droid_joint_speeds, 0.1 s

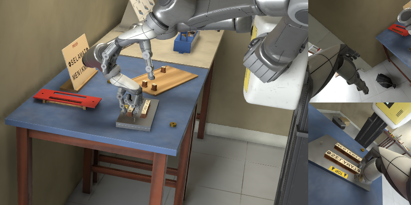R joints 79 19 -87 59 -61 97 50, 522 24 40, -4 0 -100, -100 -4 4, 10, tips 16 32 134, 18 69 136, 7 48 68, -11 47 60. L joints 34 134 -27 144 94 -40 53, 445 400 332, 0 0 -100, -100 0 0, 104, tips 9 10 133, 25 -112 135, 6 -113 135, -11 -113 131. Torso joints 679. Base. Camera 152 1683 815, 15 -90 -40, -97 -21 9

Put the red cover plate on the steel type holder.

[0.02, 0.02, 0.01, 0.04, 0.01, 0.01, 0.03, 0.90, 0.000, 0.000, 0.000, -0.010, 0.005, -0.005, 0.000, -0.010, 0.032, 0.000, -0.001, 0.019, 0.00, 0.00, -0.01, 0.00, 0.00, 0.00, 0.00, 0.00, 0.000, 0.000, 0.000, 0.000, 0.000, 0.000, 0.000, 0.000, 0.000, 0.000, 0.000, 0.000, 0.000, 0.000, 0.000, 0.00]
